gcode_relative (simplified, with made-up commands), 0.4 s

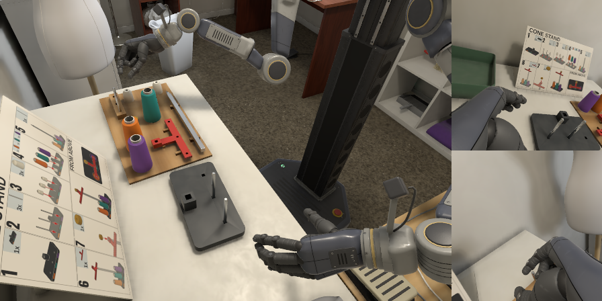R 590 -342 180, 72 34 -60, 43 -90 0, 10, tips 15 29 124, 16 64 125, 7 44 74, -10 40 66, -21 39 60. L 573 298 170, -9 -82 -57, -99 11 0, 96, tips 15 12 123, 21 -106 124, 4 -106 125, -13 -107 122, -28 -104 102. Base. Camera 843 442 663, -44 -53 -72, -79 61 3

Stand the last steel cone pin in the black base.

T1 G91 G1 X9.4 Y-41.3 Z-50.9 A0.1 B0.1 C-6.0 S10.1
T2 G91 G1 X0.0 Y-0.3 Z0.1
